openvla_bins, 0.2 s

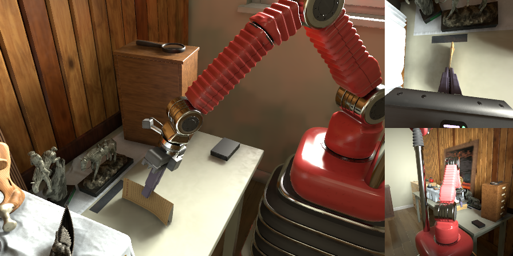R -131 188 863, -41 80 43, 51 -20 84, 2. Camera 1416, 2 -85 -53

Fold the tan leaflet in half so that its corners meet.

136 128 130 112 119 134 0
